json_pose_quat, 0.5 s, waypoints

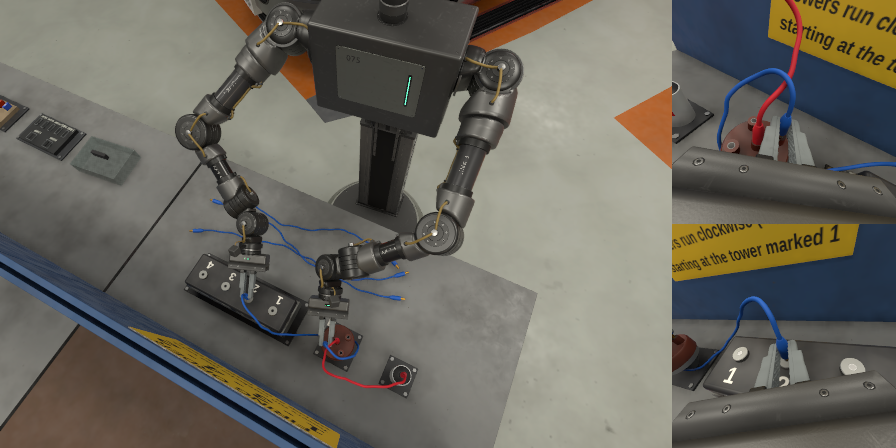R 670 -204 127, 88 22 -42, 25 -97 0, 13. L 713 68 132, 88 22 -42, 25 -97 0, 13. Base. Camera 799 178 1191, -37 -18 -91, -36 93 -4
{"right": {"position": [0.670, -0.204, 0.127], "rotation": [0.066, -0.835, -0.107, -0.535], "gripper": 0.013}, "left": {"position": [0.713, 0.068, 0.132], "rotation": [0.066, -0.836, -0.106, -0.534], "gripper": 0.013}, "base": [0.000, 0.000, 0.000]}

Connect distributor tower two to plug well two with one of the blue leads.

{"right": {"position": [0.671, -0.204, 0.108], "rotation": [0.065, -0.842, -0.107, -0.525], "gripper": 0.000}, "left": {"position": [0.713, 0.068, 0.115], "rotation": [0.064, -0.843, -0.105, -0.523], "gripper": 0.000}}
